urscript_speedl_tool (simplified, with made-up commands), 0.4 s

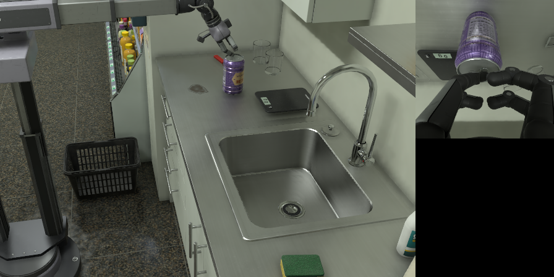R 106 742 1723, 47 87 13, -26 0 97, 0, tips 0 0 147, 18 11 108, -18 11 109, -18 -11 109. Camera 908, 1 56 83, 100 -1 0

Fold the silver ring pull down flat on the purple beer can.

speedl(in_tool([0.004, -0.005, 0.009, 0.00, 0.08, 0.00]), a=5)
rq_move(255)
set_thumb([0.000, 0.000, 0.000])
set_index([0.000, 0.000, 0.000])
set_middle([0.000, 0.000, 0.000])
set_ring([0.000, 0.000, 0.000])
